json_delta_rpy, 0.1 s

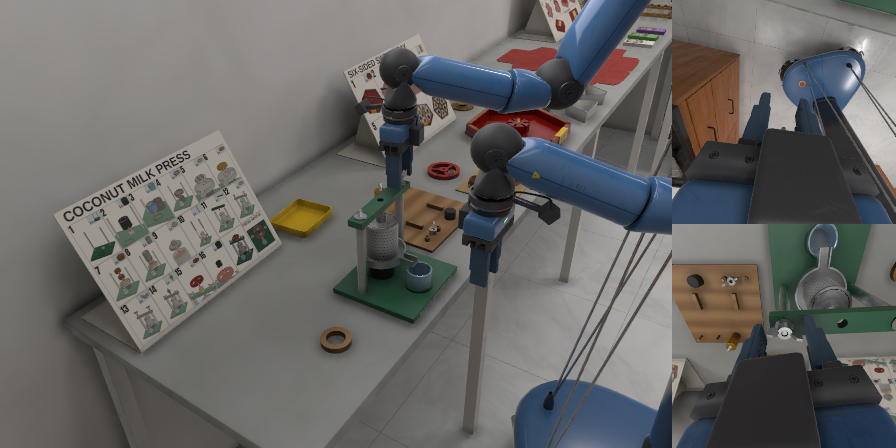R 548 -64 214, 0 0 -100, 26 97 0, 50. L 380 200 182, 0 0 -100, -40 -92 0, 34. Base. Camera 436 1015 788, 19 -82 -54, -98 -19 -6

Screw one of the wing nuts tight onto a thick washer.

{"right": {"position": {"x": -0.6, "y": -0.8, "z": 0.3}, "rotation": {"roll": -0.1, "pitch": 0.0, "yaw": 4.9}, "grip": 0.10}}
